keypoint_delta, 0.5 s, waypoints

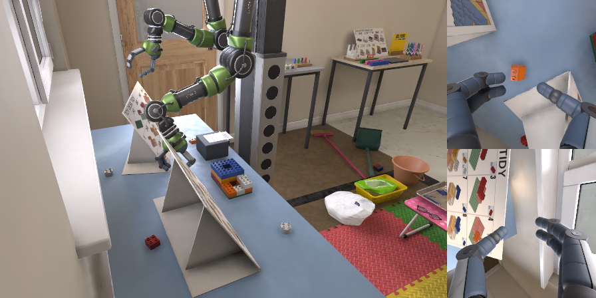R -383 318 1332, -60 70 -38, -65 -70 -28, 46, tips 0 -32 146, 12 31 147, -12 32 147. L -174 599 947, -4 100 -2, 97 4 -23, 46, tips 0 32 130, 12 -31 130, -12 -31 131. Base. Camera 660, 0 47 88, 100 -1 0

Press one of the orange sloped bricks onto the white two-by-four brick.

R500500500t500500500i500500500m500500500 L484523492515499503506503505t500500500i500500500m500500500 B500500500
